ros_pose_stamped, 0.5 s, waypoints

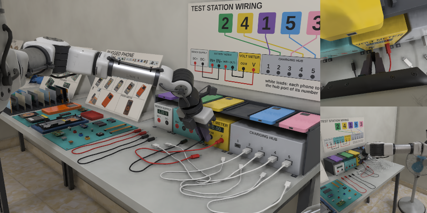R 862 -150 43, 48 -15 -86, -29 -96 0, 11. Camera -11 -479 407, 84 47 -27, 49 -87 -1
pose: {position: {x: 0.8622, y: -0.1496, z: 0.0427}, orientation: {x: 0.955, y: -0.143, z: 0.257, w: 0.038}}
gripper: {position: 0.0112}

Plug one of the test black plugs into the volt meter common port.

pose: {position: {x: 0.8736, y: -0.1532, z: 0.0420}, orientation: {x: 0.955, y: -0.143, z: 0.258, w: 0.037}}
gripper: {position: 0.0003}
